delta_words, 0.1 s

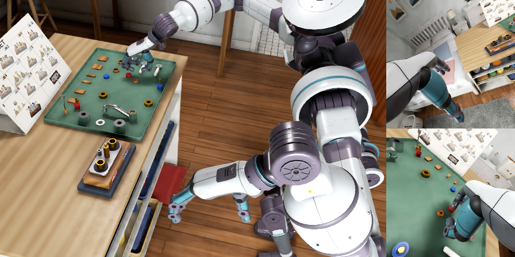R -177 1045 1466, 0 100 0, -100 0 4, 14, tips 24 34 133, 26 83 135, 9 54 93. L 83 698 488, -1 100 0, 100 1 -6, 119, tips 21 14 152, 30 -130 154, 6 -130 154. Camera 1927, 4 68 73, 100 -6 0

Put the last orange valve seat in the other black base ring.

R left 2 down 5 near 2t500499500i500500500m500500500 L right 0 tipaway 0
